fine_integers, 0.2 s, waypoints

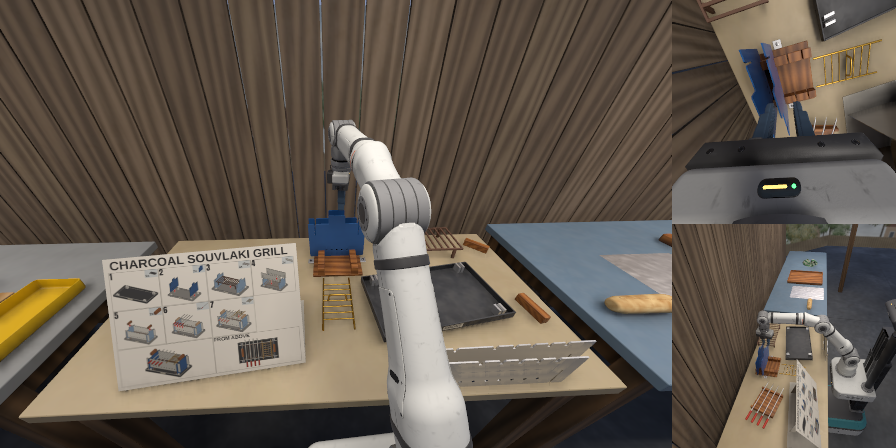R 681 64 247, -1 0 -100, -98 21 1, 26. Base. Camera 14 143 597, 84 -8 -54, -9 -100 0
68117,6374,24703,19691,-24333,-146,2586,0,0,0

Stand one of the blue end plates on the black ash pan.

69175,7425,22801,21200,-23192,-112,2586,22,0,0
